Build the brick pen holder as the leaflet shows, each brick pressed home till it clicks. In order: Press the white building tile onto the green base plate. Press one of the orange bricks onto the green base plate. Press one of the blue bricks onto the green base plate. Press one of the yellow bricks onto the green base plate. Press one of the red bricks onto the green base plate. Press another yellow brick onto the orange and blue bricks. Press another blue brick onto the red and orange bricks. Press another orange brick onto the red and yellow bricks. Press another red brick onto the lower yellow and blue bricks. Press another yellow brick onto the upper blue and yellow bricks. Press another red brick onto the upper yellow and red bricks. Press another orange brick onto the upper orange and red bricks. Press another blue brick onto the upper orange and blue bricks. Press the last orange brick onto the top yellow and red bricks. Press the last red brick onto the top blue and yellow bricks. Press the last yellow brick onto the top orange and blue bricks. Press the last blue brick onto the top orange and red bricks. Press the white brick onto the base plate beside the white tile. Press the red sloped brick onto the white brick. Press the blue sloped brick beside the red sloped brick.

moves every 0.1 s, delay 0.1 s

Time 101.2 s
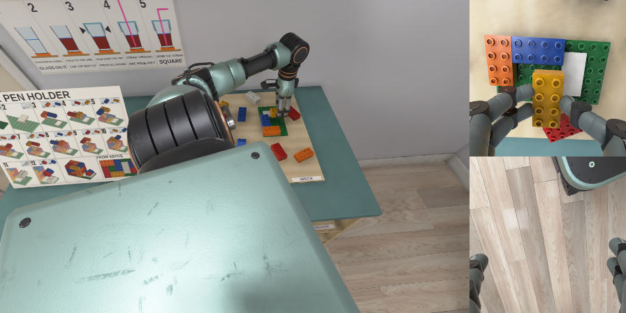C556 R575712169500600500501500600126t500425646i512574647m488574647e507622143 L543646402500600500493500600025t500521645i512479646m488479647e476589359 E571555

hold
hold
hold
L500502499499500500500
L499505499498500500500
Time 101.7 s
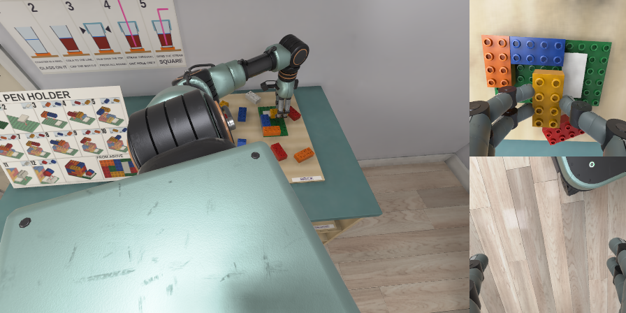C556 R575712169500600500501500600126t500425646i512574647m488574647e507622143 L543647403500600500492500600025t500521645i512479646m488479647e476590359 E571555

L499508500498500500500
L498509500
L498507500
L497505500
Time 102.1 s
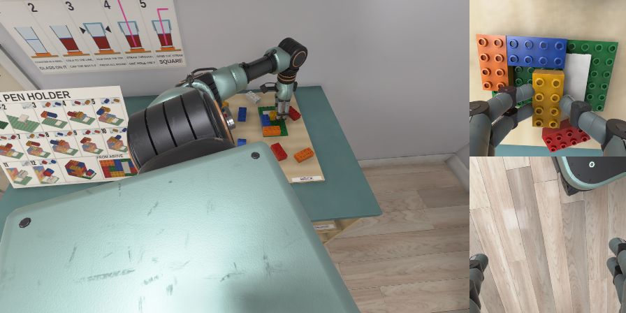C556 R575712169500600500501500600126t500425646i512574647m488574647e507622143 L543650403500600497492503600025t500521645i512479646m488479647e478592358 E571555

L498504500
L499506500
L500508499
L500510498
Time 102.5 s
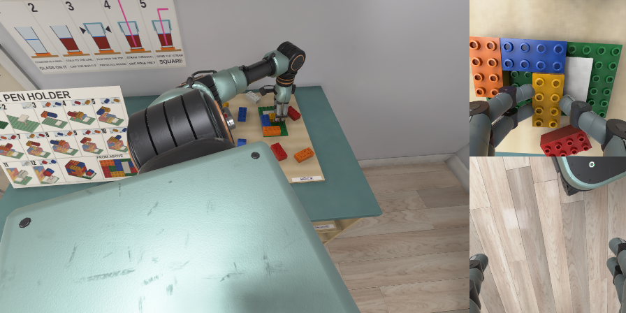C556 R576712169500600500501500600126t500425646i512574647m488574647e507622143 L542653403500600498492502600025t500521645i512479646m488479647e479593357 E571555

L499514499499500500500
L499518499498500501500
L500516499497500501500
L500516499496500500500
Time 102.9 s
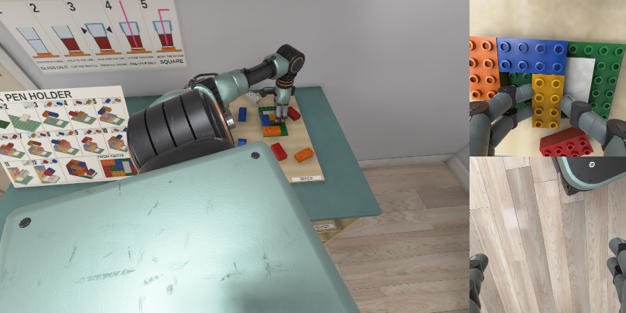C556 R576712170500600500501500600126t500425646i512574647m488574647e508622145 L543655405500600498493502600025t500520644i512479646m488479646e481594358 E571555

hold
hold
hold
L499509498499500501500t500484494i500514496m500514496
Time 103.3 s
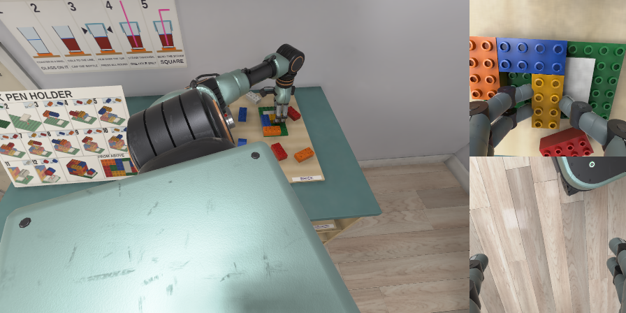C556 R576712170500600500501500600126t500425646i512574647m488574647e508622145 L543655405500600496493504600025t500520644i512478646m488478646e482595358 E571555

L499504498500500501500t500501500i500501500m500501500
L500500498500500500500t500501500i500498500m500498500
L500498499501500500500t500502500i500497500m500497500
L500497499t500502500i500497500m500497500
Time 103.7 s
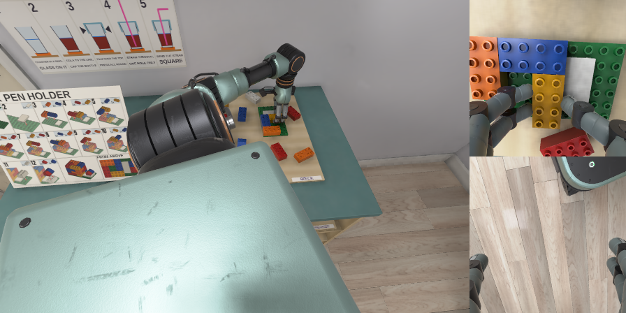C556 R576712169500600500501500600126t500425646i512574647m488574647e507622143 L542654403499600497493503600028t500523644i512477646m488477646e479594357 E571555

L499495498
L499484498
L500475499500499499500t500503500i500496500m500496500
L506477503501494498500t500513501i500488500m500487500
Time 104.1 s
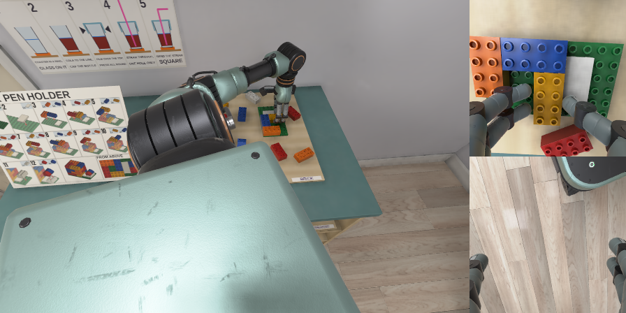C556 R575712169500600500501500600126t500425646i512574647m488574647e507622143 L542652403499600498493502600033t500525644i512474646m488475646e478592357 E571555

L514486506501486496500t500518501i500483500m500483500
L527494511503475493500t500516501
L535499514505468491500
L530502512504473492500
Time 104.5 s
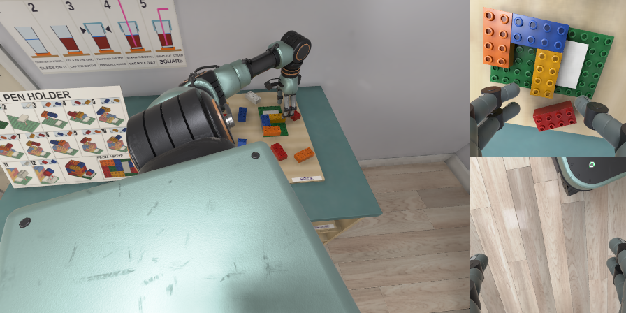C556 R576712169500600500501500600126t500425646i512574647m488574647e508622143 L549645406505600500473501596063t500540645i512460646m488460647e482592358 E571555

L519503507503482494500
L508501503503491497500
hold
hold
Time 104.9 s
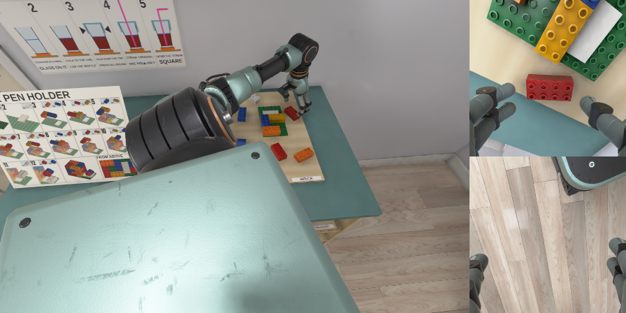C556 R575712169500600500501500600126t500425646i512574647m488574647e507622143 L558647410513599508446500584070t500544645i512457646m488457646e488595356 E571555

hold
L502503501500501500500
L504509503
L503515502
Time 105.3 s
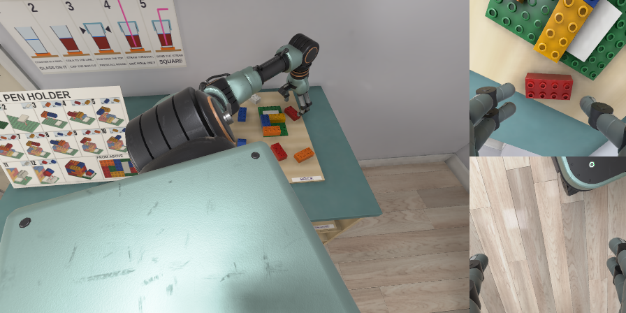C556 R575712169500600500501500600126t500425646i512574647m488574647e507622143 L558647411513599508446500584070t500544645i512457646m488457646e489595356 E571555

L500518500t500496500i500505500m500504500
L499515499t500495500m500505500
L499512498t500495500i500505500m500505500
Lt500495500i500505500m500505500
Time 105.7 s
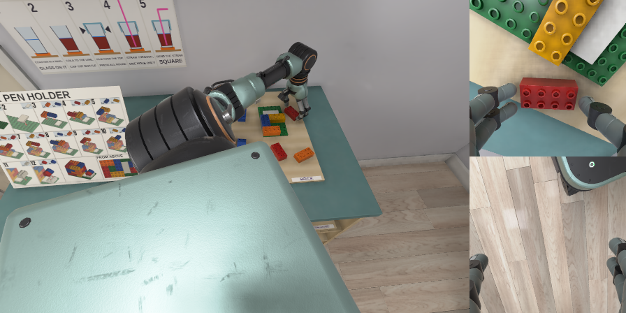C556 R575712169500600500501500600126t500425646i512574647m488574647e507622143 L559654411513599508447500585064t500541645i512460646m488460646e492598354 E571555

L499501499t500500501i500505500m500505500
Lt500499500i500501500m500501500
Lt500486498i500510499m500510499
Lt500471492i500519496m500519496
Lt500463488i500527494m500527494
Lm500527493
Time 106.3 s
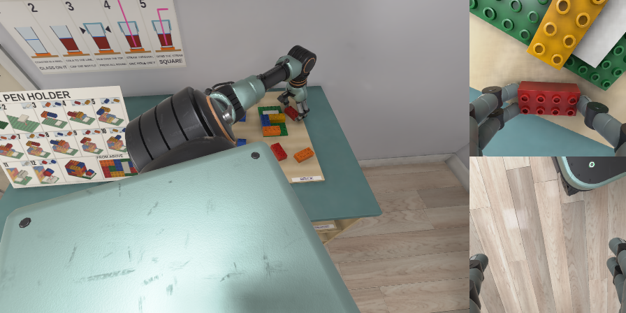C556 R575712169500600500501500600126t500425646i512574647m488574647e507622143 L559656411513599508447500585058t500538645i512463646m488463646e492598354 E571555

Lt500464488i500529493m500529493
L500497499t500465488
L500495499
L500493499500507500500
L501494500500518500500
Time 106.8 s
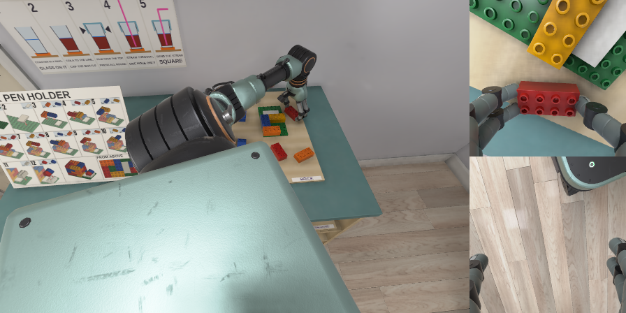C556 R575712169500600500501500600126t500425646i512574647m488574647e507622143 L559655411513599508447500585057t500537645i512463646m488463646e492598354 E571555

L501495500500525500500
L502497500500526500500
L501500500500520499500
L500505499500510499500
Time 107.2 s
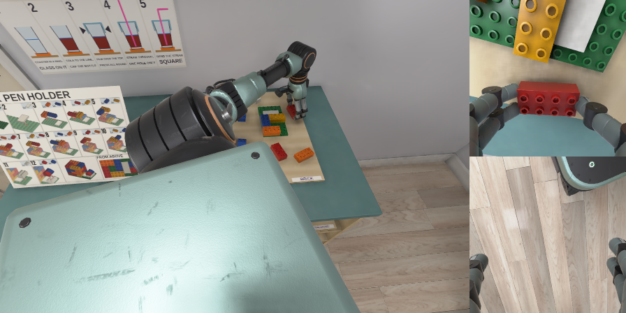C556 R575712169500600500501500600126t500425646i512574647m488574647e507622143 L560654411514599503475500597057t500537645i512463646m488463646e494597354 E571555

L499506499t500481496i500515498m500515498
Lt500501500i500501500m500501500
Lt500502500i500499500m500499500
Lt500502500i500498500m500498500
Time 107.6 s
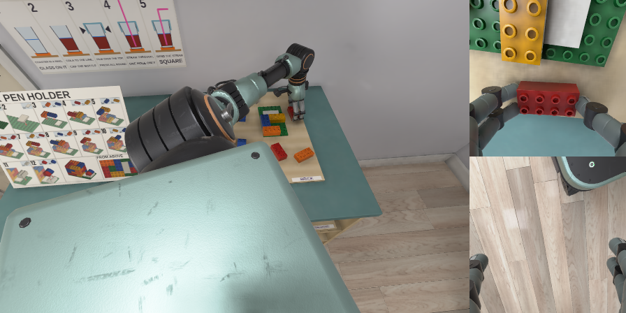C556 R575712169500600500501500600126t500425646i512574647m488574647e507622143 L560656411515599502484501599059t500538645i512462647m488462647e495597354 E571555

Lt500502500i500496500m500496500
Lt500504500i500494500m500495500
Lt500505500i500496500
Lt500503500
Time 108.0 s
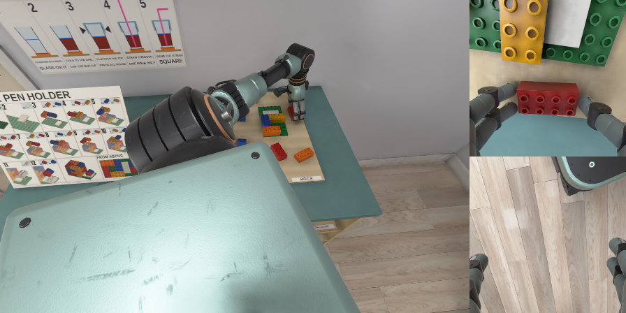C556 R575712169500600500501500600126t500425646i512574647m488574647e507622143 L560656411515599502484500599068t500543645i512458647m488458647e495597354 E571555

hold
L499499499
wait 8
L499497500
L499489499
L499481499500499500500t500495500i500504500m500504500
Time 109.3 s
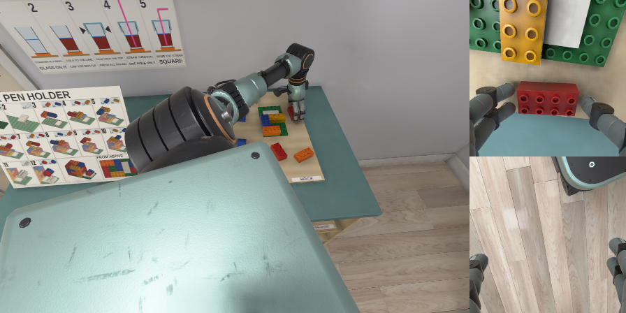C556 R575712169500600500501500600126t500425646i512574647m488574647e507622143 L560655412515599502484500599071t500545645i512457646m488457647e495597354 E571555

L499480500500493501500t500487500i500512500m500512500
L499484500500485502500i500512500m500512500
L500489500499472503500t500489500i500512500m500512500
L500492501498460503500t500492499i500506499m500506499
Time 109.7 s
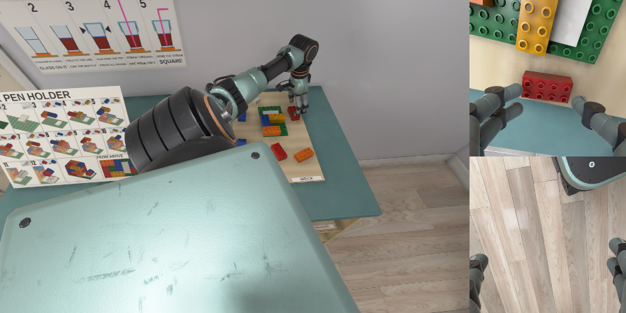C556 R575712169500600500501500600126t500425646i512574647m488574647e507622143 L560648412513599504468500595049t500533645i512467647m488467647e494595356 E571555

L500494501498456503500t500498500i500502500m500503500
L500496502497454504500t500494499i500505499m500506499
L500497502496453503500t500484496i500513497m500514497
L500498502496454502500t500497500i500503500m500503500
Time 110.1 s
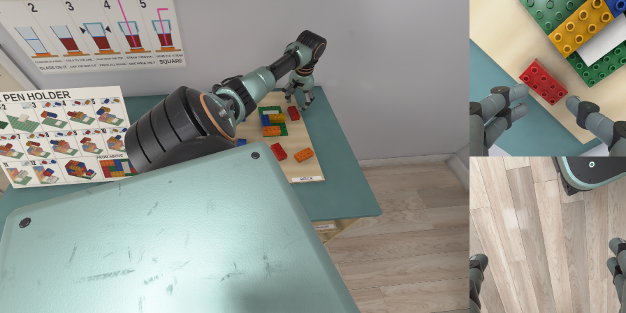C556 R575712169500600500501500600126t500425646i512574647m488574647e507622143 L560647413504600505417500556036t500527644i512473646m488473646e499595355 E571555

L499499503497455502500t500505502i500497501m500497501
L499500502496458501500i500494502m500493502
L499500501497469500500
L499499500499481500500t500502500
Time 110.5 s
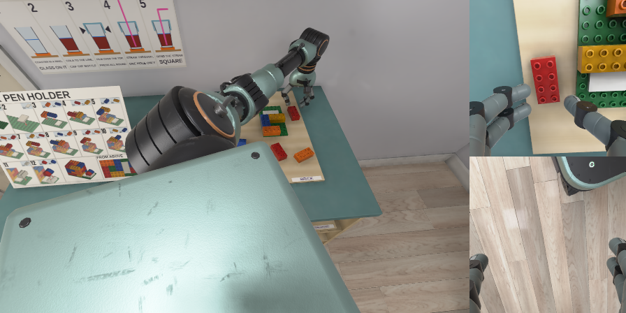C556 R575712169500600500501500600126t500425646i512574647m488574647e507622143 L560647414500600501400500496036t500527646i512473646m488474647e506592355 E571555

L499499500500490500500
hold
hold
hold
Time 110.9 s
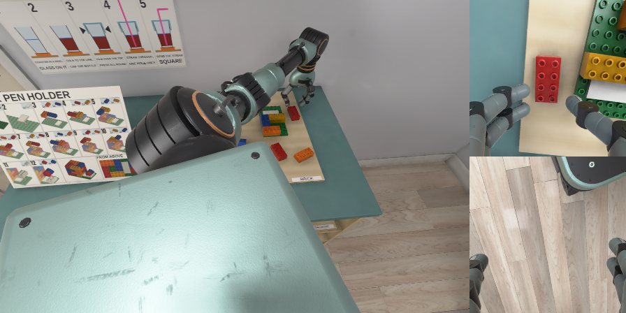C556 R575712169500600500501500600126t500425646i512574647m488574647e507622143 L560647415500600500401500483038t500528645i512473647m488473647e507591355 E571555

L500511499
L501522499t500496500i500504500m500504500
L501522499t500495500i500505500m500505500
L500513500t500495500i500505500m500505500
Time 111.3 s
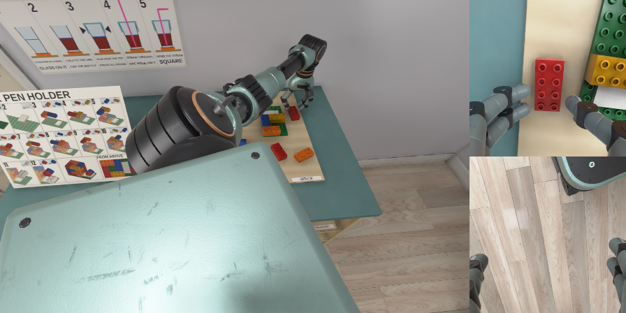C556 R575712169500600500501500600126t500425646i512574647m488574647e507622143 L560653414500600500401500484035t500527645i512475647m488474647e508592354 E571555

L499505499t500495500i500505500m500505500
Lt500500501i500505500m500505500
Lt500494498i500504498m500505498
Lt500481493i500514495m500514495
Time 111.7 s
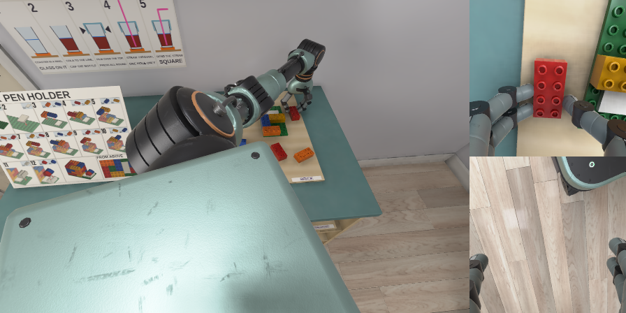C556 R575712169500600500501500600126t500425646i512574647m488574647e507622143 L560655415500600500401500484029t500524646i512478647m488478647e509593353 E571555

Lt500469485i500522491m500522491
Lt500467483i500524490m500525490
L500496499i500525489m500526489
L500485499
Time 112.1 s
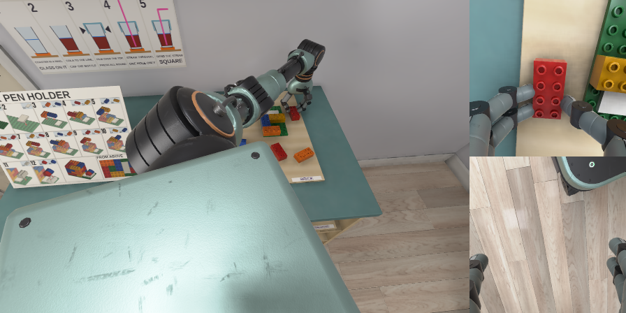C556 R575712169500600500501500600126t500425646i512574647m488574647e507622143 L560656415500600500401500484025t500521645i512479646m488479646e509593353 E571555

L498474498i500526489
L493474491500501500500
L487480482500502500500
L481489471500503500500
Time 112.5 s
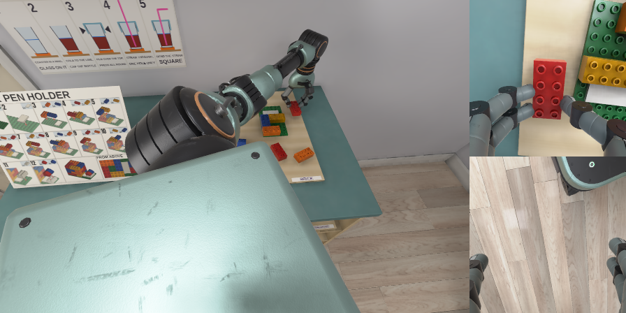C556 R575712169500600500501500600126t500425646i512574647m488574647e507622143 L558647412500600501401500485025t500521645i512479646m488479646e505593355 E571555

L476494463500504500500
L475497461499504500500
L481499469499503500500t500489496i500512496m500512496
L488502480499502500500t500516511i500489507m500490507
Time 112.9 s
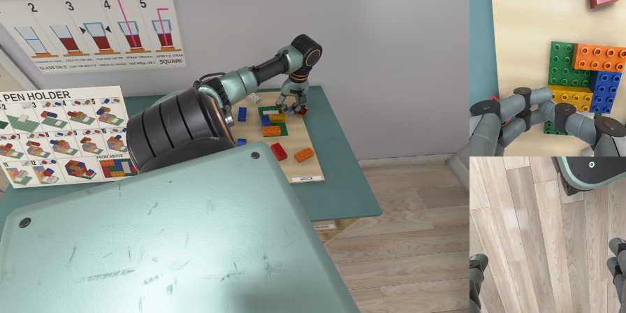C556 R576712169500600500501500600126t500425646i512574647m488574647e507622143 L549645398500600501401500490000t500499635i512496640m488496640e484595356 E571555

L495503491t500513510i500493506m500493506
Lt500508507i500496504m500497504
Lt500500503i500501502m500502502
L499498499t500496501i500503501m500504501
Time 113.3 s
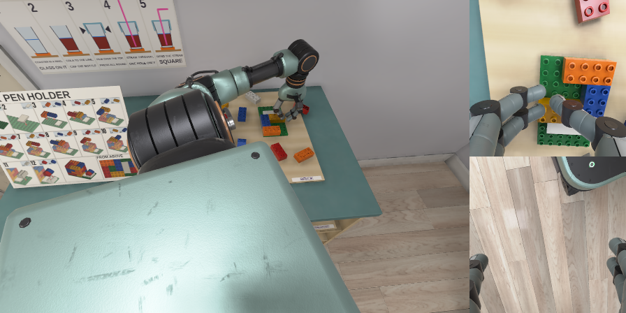C556 R575712169500600500501500600126t500425646i512574647m488574647e507622143 L548646394500600501400500491003t500510645i512490646m488491646e477593357 E571555

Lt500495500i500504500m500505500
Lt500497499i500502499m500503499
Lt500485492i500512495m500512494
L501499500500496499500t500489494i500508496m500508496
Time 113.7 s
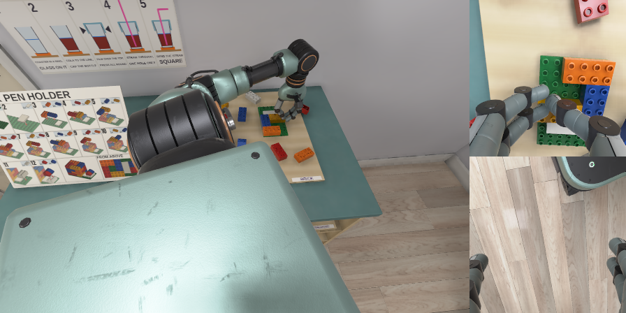C556 R575712169500600500501500600126t500425646i512574647m488574647e507622143 L548646394500600501400500491000t500506645i512494646m488495646e478593357 E571555

L502498502499489499500t500504498i500495499m500495499
L505498506498478497500t500509501i500492501m500492501
L509498511497465495500t500520502i500482502m500481501
L511499513497457494500t500526503i500477502m500476502
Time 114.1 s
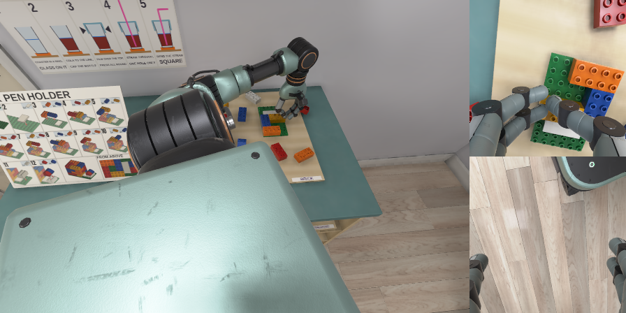C556 R575712169500600500501500600126t500425646i512574647m488574647e507622143 L550646397503600499406503467001t500509644i512491645m488491646e479593357 E571555

L512499513499455493500t500529501i500473501m500472501
L512498514500453492500t500525500i500475500m500475500
L512497513501453492500
L512498513502452493500
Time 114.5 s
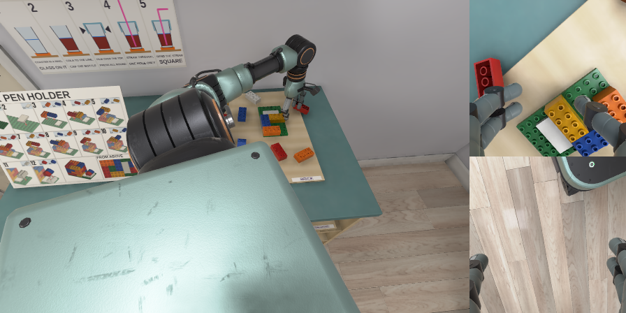C556 R575712169500600500501500600126t500425646i512574647m488574647e507622143 L555645403514599502448509415063t500541646i512461647m488461647e481593357 E571555

L513499512503454493500
L513498513505454494500
L514498512506453495500
L514498512507453495500
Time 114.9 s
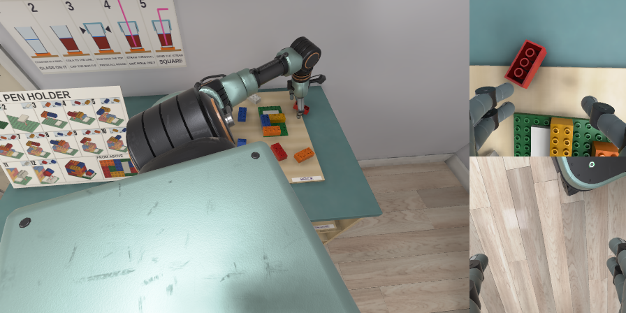C556 R576712169500600500501500600126t500425646i512574647m488574647e507622143 L561645409516597518514516402073t500546645i512456647m488456647e484595356 E571555

L513498512507454496500
L513498513507453498500
L514498512508454499500
L513498509507462500500
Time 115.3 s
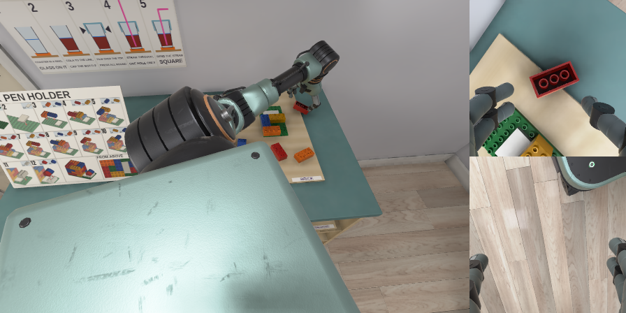C556 R576712169500600500501500600126t500425646i512574647m488574647e507622143 L567645415502594534573522436073t500546645i512456647m488456647e499601351 E571555

L508498506505475501500
L503498503503486501500
hold
hold
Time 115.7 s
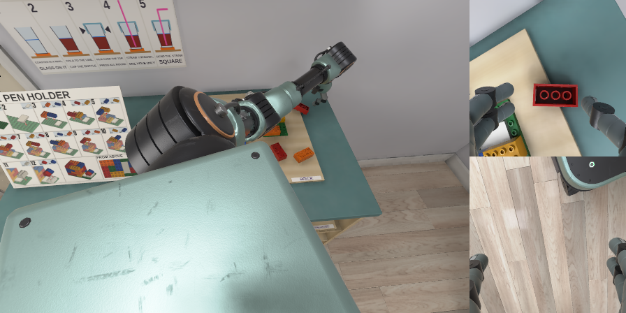C556 R575712169500600500501500600126t500425646i512574647m488574647e507622143 L569645418489592538590526464073t500546645i512456647m488456647e513599347 E571555

hold
hold
L504508501
L507518502
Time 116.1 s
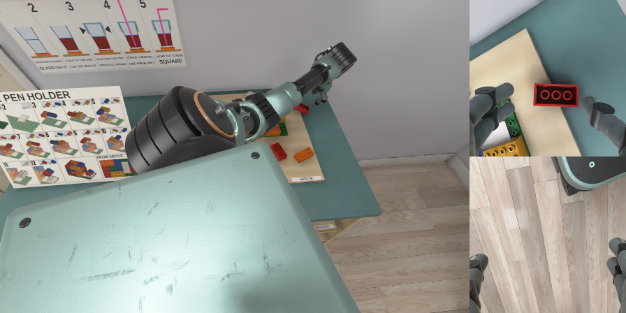C556 R575712169500600500501500600126t500425646i512574647m488574647e507622143 L569645418489592538590526464073t500546645i512456647m488456647e514599347 E571555

L503521500
L496520498t500496500i500504500m500504500
L494515498t500495500i500505500m500505500
L495510499t500495500i500505500m500505500
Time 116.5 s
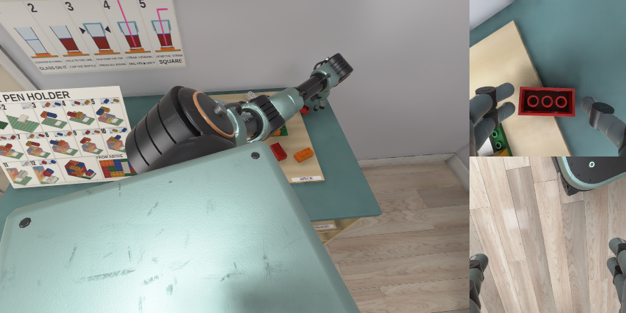C556 R575712169500600500501500600126t500425646i512574647m488574647e507622143 L570654418488592538590526464070t500544645i512457647m488457647e516600345 E571555

L498504499t500495500i500505500m500505500
Lt500495500i500505500m500505500
Lt500495500i500505500m500505500
Lt500497500i500503500m500503500
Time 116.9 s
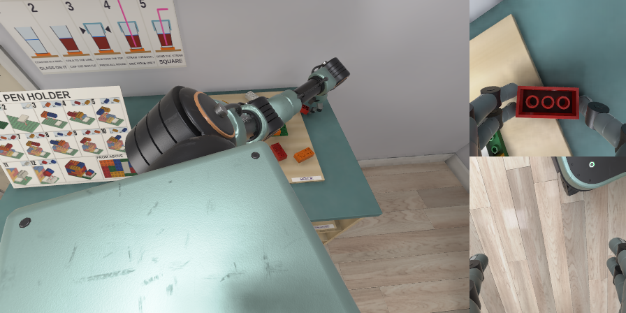C556 R575712169500600500501500600126t500425646i512574647m488574647e507622143 L569656418489592538590526464061t500540646i512461647m488462647e515601344 E571555

Lt500490498i500508499m500507499
Lt500483497i500513498m500513498
Lt500481496i500514498m500514498
Lt500481496i500515497m500515497
